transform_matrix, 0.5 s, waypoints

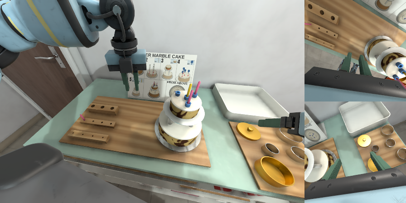R 477 -266 226, 60 0 -80, -1 -100 -1, 88. L 471 201 259, 0 -1 -100, 39 -92 1, 23. Base. Head 20 43. Camera 207 28 473, 69 25 -68, 34 -94 0
right matrix: 0.798 -0.011 0.603 0.477 -0.015 -1.000 0.002 -0.266 0.603 -0.011 -0.798 0.226; gripper: 0.088
left matrix: 0.919 0.393 0.004 0.471 0.393 -0.919 -0.007 0.201 0.001 0.008 -1.000 0.259; gripper: 0.023
base: 0.000 0.000 0.000
head: 0.346 0.750

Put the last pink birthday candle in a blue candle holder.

right matrix: 0.797 -0.012 0.603 0.477 -0.015 -1.000 0.001 -0.266 0.603 -0.010 -0.797 0.226
left matrix: 0.919 0.393 0.000 0.425 0.393 -0.919 -0.004 0.368 -0.002 0.004 -1.000 0.166
head: 0.345 0.750
